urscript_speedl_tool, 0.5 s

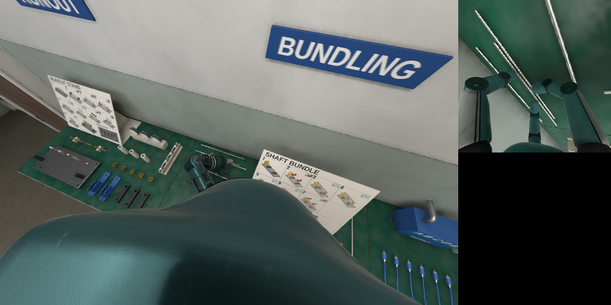R -42 769 341, 13 93 35, -97 19 -12, 45, tips 0 -44 153, 3 2 142, -38 22 152. Base. Camera 1574, 0 88 47, 100 0 0

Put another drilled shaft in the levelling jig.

speedl(in_tool([0.001, 0.000, 0.029, 0.00, 0.00, 0.00]), a=5)
rq_move(175)
set_thumb([0.000, 0.000, 0.000])
set_index([-0.014, -0.008, -0.006])
set_middle([0.000, 0.000, 0.000])
set_base([0.000, 0.000, 0.000])
